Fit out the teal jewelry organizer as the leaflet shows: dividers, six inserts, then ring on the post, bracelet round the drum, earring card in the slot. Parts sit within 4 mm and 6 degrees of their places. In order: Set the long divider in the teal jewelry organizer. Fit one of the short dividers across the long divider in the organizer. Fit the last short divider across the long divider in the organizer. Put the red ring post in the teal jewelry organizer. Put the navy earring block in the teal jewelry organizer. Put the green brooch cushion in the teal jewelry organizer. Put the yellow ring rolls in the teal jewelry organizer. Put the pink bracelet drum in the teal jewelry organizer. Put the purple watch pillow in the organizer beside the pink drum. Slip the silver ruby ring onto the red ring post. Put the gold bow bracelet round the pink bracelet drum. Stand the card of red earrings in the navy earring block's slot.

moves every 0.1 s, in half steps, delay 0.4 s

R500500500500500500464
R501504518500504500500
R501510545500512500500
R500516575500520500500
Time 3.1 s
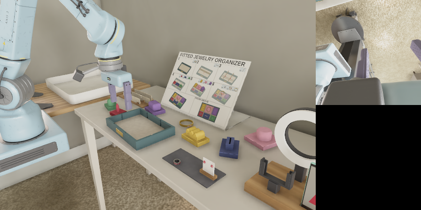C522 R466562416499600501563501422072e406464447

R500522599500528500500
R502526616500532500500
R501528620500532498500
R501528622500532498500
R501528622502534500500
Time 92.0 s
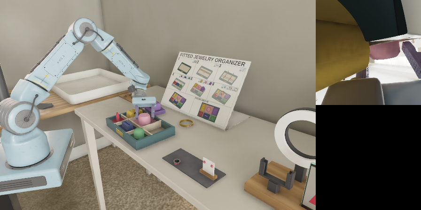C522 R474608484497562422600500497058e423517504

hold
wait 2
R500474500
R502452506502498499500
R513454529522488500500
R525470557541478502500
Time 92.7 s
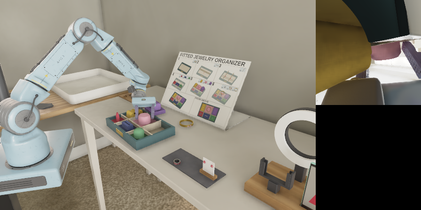C522 R473609484497563422600500497058e423517504

R532484569552472502500
R532496575555472505503
R532502575555472509500
R531504578555470511500
R529508577554470514500
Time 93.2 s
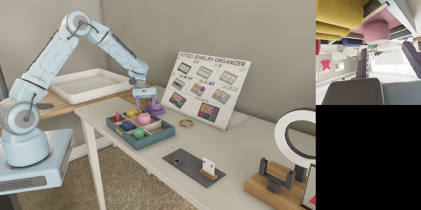C522 R476600491503574433600501506058e419509497

R527510571551474515500
R520514554539480513500
R513516536525486510500
R507512519515494505500
hold
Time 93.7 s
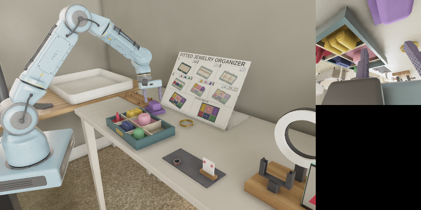C522 R484600512507598479594501533061e425504484

hold
R502502499500500500500
R500502500
R492510512
R486520525498498501500
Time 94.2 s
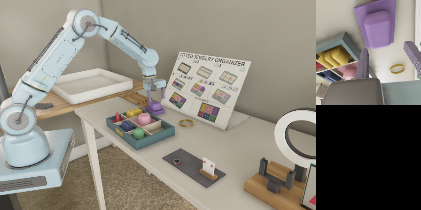C522 R487603521500600500590500543061e433507479

R489528521
R495532510
R501528504
R503524503
R503514501
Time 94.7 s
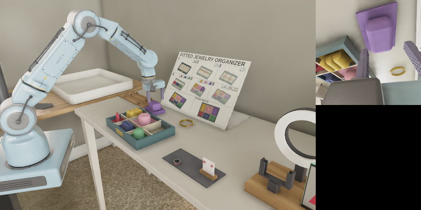C522 R485605523500600500590500544061e433508481

hold
hold
R500500500500500500460
R500500500500500500460
R500500500500500500460
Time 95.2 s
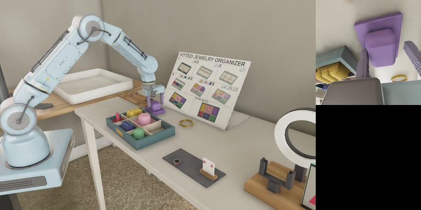C522 R485612525500600499590500544061e435512483

R500500500500500500460
R500500500500500500490
R500500500500500500490
R500500500500500500490
hold
